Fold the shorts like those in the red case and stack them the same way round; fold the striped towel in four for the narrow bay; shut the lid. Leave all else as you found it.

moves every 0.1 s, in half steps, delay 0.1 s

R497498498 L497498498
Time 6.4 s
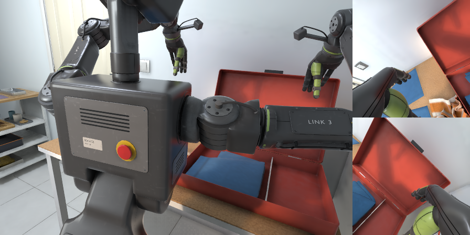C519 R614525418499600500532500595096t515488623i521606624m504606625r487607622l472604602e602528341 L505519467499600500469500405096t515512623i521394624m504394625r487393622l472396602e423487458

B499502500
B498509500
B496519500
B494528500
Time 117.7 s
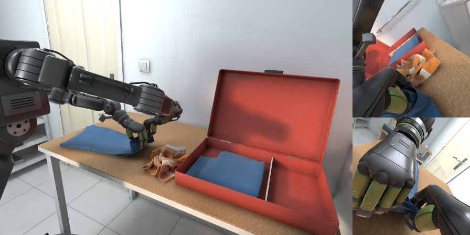C519 R471605491484598507419483556000t517546621i522561626m503559625r488554622l473556609e479535412 L461605466521597491409523535000t514453621i521441626m504443625r487448622l473447609e356555499

hold
hold
hold
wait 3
R494484501e502490504 L494484498
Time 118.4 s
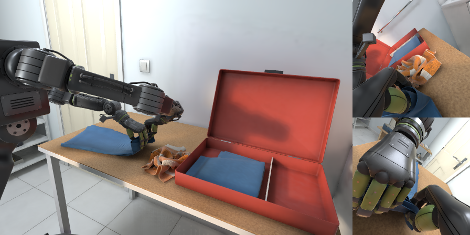C519 R472605491484598507419483556000t517546621i522561626m503559625r488554622l473556609e479535412 L462605466522597491409524534000t514453621i521441626m504443625r487448622l473447609e356555499

R492468502500498500500e504482501 L490468501
R486448503500496500500e507478497 L484450502500498500500
R478438505500496500500e508474495 L479438503
R472434506500496500500 L475432505500498500500e489466536
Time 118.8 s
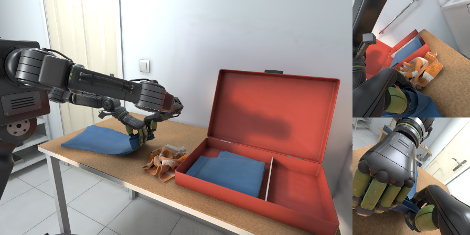C519 R471600491484598507418483555000t517546621i522561626m503559625r488554622l473556609e480532411 L460600466522597491409524533000t514453621i521441626m504443625r487448622l473447609e355553501

R471434507500496500500 L472434506500498500500e490450541
R467436510500494500500 L470438506500498500500e486454539
R463438509500494500500 L466440509500498500500e481468533
R460442510499496497500 L461442508500498500500e477478528
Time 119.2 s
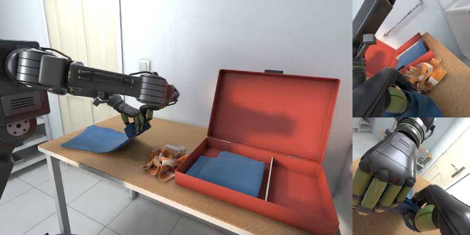C519 R465586493484598506416483552000t517546621i522561626m503558625r488554621l473556609e482526410 L455586468522597492408524532000t514453621i521441626m504443625r487448622l473447609e352545510

R457442510499498497500 L460442510500498500500e475478527
R455446511499498497500 L457446510500498500500e473478527
R454450513 L455450511500498500500e470478528
R450452515498498499500 L452452514500496500500
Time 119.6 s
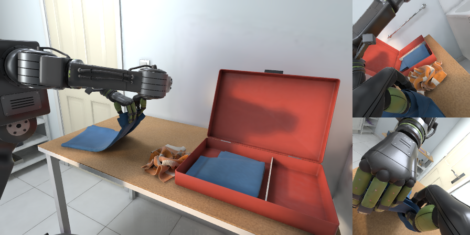C519 R456575496485599506415484550000t517546621i522561626m503558625r488554621l473556609e482521411 L447575470523597492408524530000t514453621i521441626m504443625r487448622l473447609e346540516

R447456515499496497500 L450456515
R441460517 L446460517
R439466517499498497500 L441466517500498500500
R436474518499498497500 L439474517e450502518
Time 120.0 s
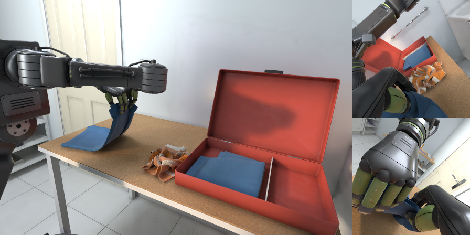C519 R445566499486599505414486548000t517546621i522561626m503558625r488554621l473556609e482518415 L436565474523597493407524529000t514453621i521441626m504443625r487448622l473447609e337536522

R436480518498498496500 L439480517
R436482518499498494500 L436486518498498499500
R433484518499498494500 L436486518
R433486518499500494500e488482544 L435488519
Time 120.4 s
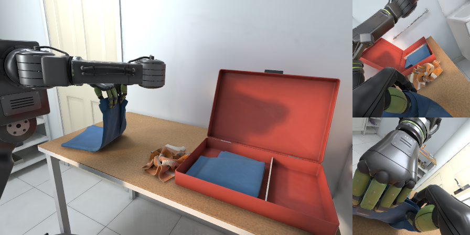C519 R434562503489599503413488547000t517546621i522561626m503558625r488554621l473556609e480515422 L425561477523597493407524528000t514453621i521441626m504443625r487448622l473447609e325537526

R433490518499500494500e484482547 L435490519500500500500
R435492519499498494500 L435492519
R433494518499498494500 L435496519
R433498518499500494500e474482550 L435502519499498497500
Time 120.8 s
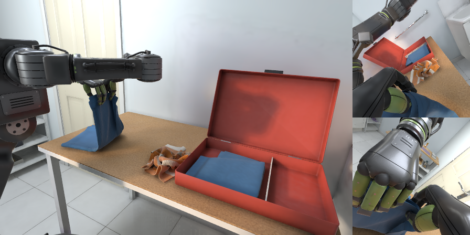C519 R418559508493600502412493546000t517546621i522561626m503558625r488554621l473556609e476512432 L410559482524597492407525526000t514453621i521441626m504443625r487448622l473447609e310535528

R433504518499500494500 L436506518
R434512517499498494500 L436512518499498497500
R436514518499498494500 L439516517499500497500
R439522517498500492500 L440522518499500497500
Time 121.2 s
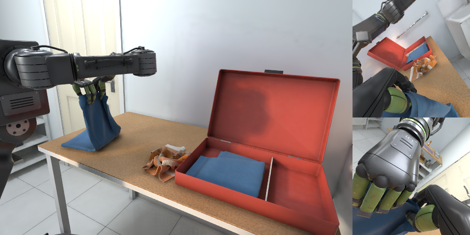C519 R404561512498600501411498546000t517546621i522561626m503558624r488554621l473556609e470509443 L396561486526596492407527525000t514453621i521441626m504443625r487448622l473447609e293536527

R440524516500500493500e460494550 L443526518499498497500
R442528515499498494500e459498548 L444530516499498497500
R444530516499498494500e454500549 L445532514499500497500
R445534514500498493500e453504546 L447536515499500497500
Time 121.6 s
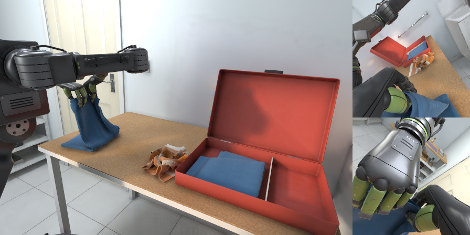C519 R391567517503600499411503545000t517546621i522561626m503558624r488554621l473556609e462508453 L383567490529595492408530524000t514453621i521441626m504443625r487448622l473447609e275535521

R449538512500500493500 L451542513498498499500
R454540513499500494500 L456544512498498499500
R457548510499498494500 L459548511499498497500
R460550510499498494500 L462552511
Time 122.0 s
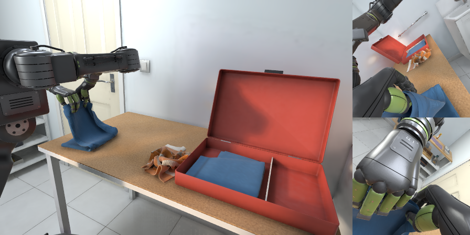C519 R380575520508600498411509544000t517546621i522561626m503558624r488554621l473556609e452510463 L373575494531595491408532523000t514453621i521441626m504443625r487448622l473447609e262533513

R462552506499498494500 L464554508
R467554507500500493500 L468556505499500497500
R471556507498500492500 L472558506
R474558507498500492500e451526523 L474560507499500497500
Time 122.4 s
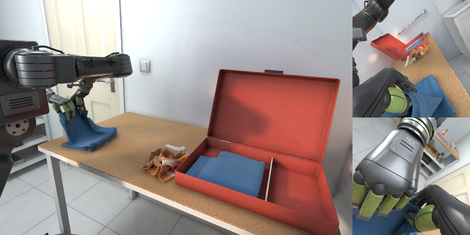C519 R373586522512599496411513543000t517546621i522561626m504558624r488554621l473556609e442516469 L365586496532594491409534522000t514453621i521441626m504443625r487448622l473447609e255533508

R478556505500500493500e457534518 L478558505499500497500
R484546502501500496500e475546505 L484548502
R491534499499500497500e483546501 L493534500501500498500
R498516499e491526499 L498516499
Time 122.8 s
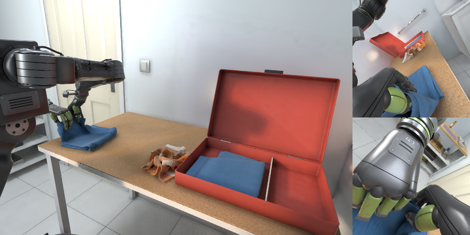C519 R367599524519598495412519543000t517546621i522561626m504558624r488554621l473556609e434524472 L360599498535593490409536521000t514453621i521441626m504443625r487448622l473447609e253535505

R501502498501500498500e496512499
Re497502501
hold
hold
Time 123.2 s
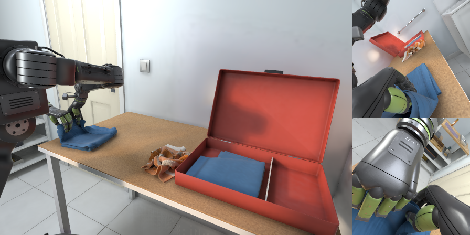C519 R367602524520598495412520543000t517546621i522561626m504558624r488554621l473556609e433527472 L360602498536593490410537522000t514453621i521441626m504443625r487448622l473447609e253536504

R501498496
hold
L502498497
L503498495
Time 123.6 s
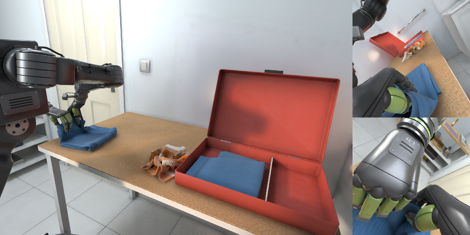C519 R367602524520598495412520543000t517546621i522561626m504558624r488554621l473556609e433527472 L359602498536593490410537522000t514453621i521441626m504443625r487448622l473447609e253536504

hold
hold
hold
R498502499498500499500 L498504499501500498500
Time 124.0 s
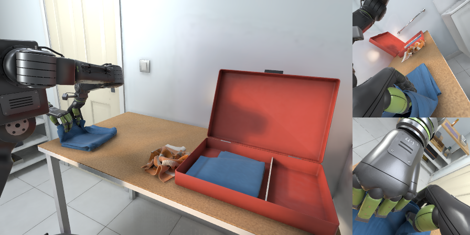C519 R367602524520598495412520543000t517546621i522561626m504558624r488554621l473556609e433527472 L360602498536593490410537522000t514453621i521441626m504443625r487448622l473447609e253537505

R496508499498500496500e483518503 L496510499499500497500
R490514501500500493500e479522503 L494516498
R488518500500500493500e476522504 L491518499499500497500
R491516499499500494500e475520505 L491516499501500496500
